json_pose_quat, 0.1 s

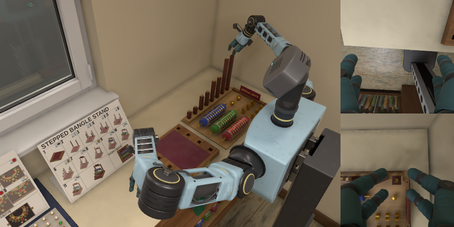R 574 -636 315, 45 -3 -89, -7 -100 0, 28, tips 19 -22 131, 19 23 130, -19 22 130, -19 -22 130. L 367 299 256, 0 0 -100, 0 -100 0, 112, tips 19 66 131, 19 -66 131, -19 -66 131, -19 66 131. Base. Camera -126 751 1174, 48 -57 -66, -76 -65 0
{"right": {"position": [0.574, -0.636, 0.315], "rotation": [0.006, 0.972, -0.033, 0.233], "gripper": 0.028, "thumb": [0.019, -0.022, 0.131], "index": [0.019, 0.023, 0.130], "middle": [-0.019, 0.022, 0.130], "ring": [-0.019, -0.022, 0.130]}, "left": {"position": [0.367, 0.299, 0.256], "rotation": [0.000, 1.000, 0.000, -0.001], "gripper": 0.112, "thumb": [0.019, 0.066, 0.131], "index": [0.019, -0.066, 0.131], "middle": [-0.019, -0.066, 0.131], "ring": [-0.019, 0.066, 0.131]}, "base": [0.000, 0.000, 0.000]}

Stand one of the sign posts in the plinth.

{"right": {"position": [0.578, -0.636, 0.308], "rotation": [0.007, 0.972, -0.033, 0.234], "gripper": 0.021, "thumb": [0.019, -0.021, 0.130], "index": [0.019, 0.020, 0.130], "middle": [-0.019, 0.019, 0.130], "ring": [-0.019, -0.019, 0.130]}, "left": {"position": [0.368, 0.299, 0.256]}}
